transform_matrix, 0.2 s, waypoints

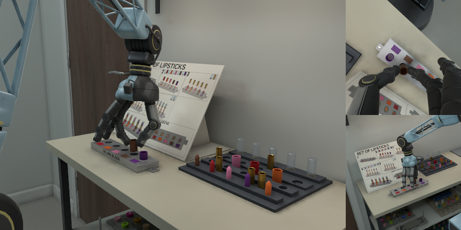R 537 219 66, -18 -5 -98, -52 85 6, 16, tips 0 -20 175, 30 96 176, 0 19 177, -30 99 175. Camera -8 -517 327, 67 71 -21, 73 -69 0
matrix: -0.834 -0.521 -0.183 0.537 -0.522 0.851 -0.047 0.219 0.180 0.056 -0.982 0.066; gripper: 0.016; thumb: 0.000 -0.020 0.175; index: 0.030 0.096 0.176; middle: 0.000 0.019 0.177; ring: -0.030 0.099 0.175

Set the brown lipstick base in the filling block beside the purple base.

matrix: -0.833 -0.522 -0.183 0.537 -0.523 0.851 -0.047 0.219 0.180 0.056 -0.982 0.056; gripper: 0.002; thumb: 0.000 -0.013 0.172; middle: 0.000 0.006 0.173
